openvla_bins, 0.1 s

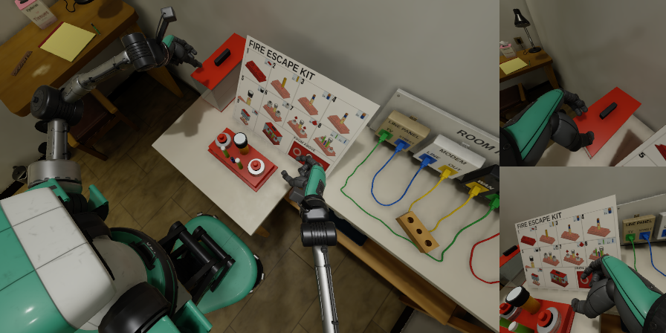R 123 0 641, -46 -32 83, 72 -69 13, 27, tips 15 18 124, 15 76 126, 6 44 74, -10 40 66, -21 39 59. L -172 -336 696, 60 6 80, 47 78 -41, 39, tips 15 -18 124, 24 -72 126, 6 -73 125, -10 -40 66, -21 -39 60. Base. Camera 754, -13 -33 -94

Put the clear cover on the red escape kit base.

129 128 128 128 127 127 73 128 128 128 128 128 128 128 128 128 128 128 128 128 128 128 134 121 130 127 118 118 101 128 128 128 128 128 128 128 128 128 128 128 128 128 128 128 128 128 128
